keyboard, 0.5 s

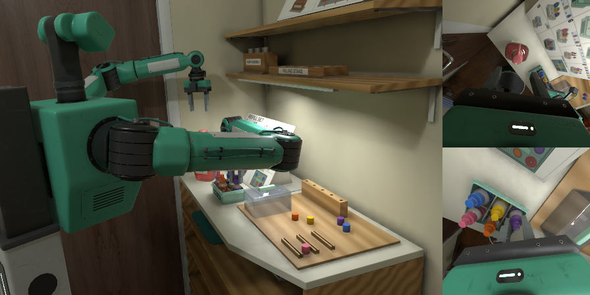R 30 463 1293, 0 100 0, 85 -1 -52, 24. L -109 218 1558, 1 100 0, 90 -1 -44, 64. Base. Camera 1347, -2 25 97, 100 6 0

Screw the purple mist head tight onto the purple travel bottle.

R> f1 e61 l1 x23
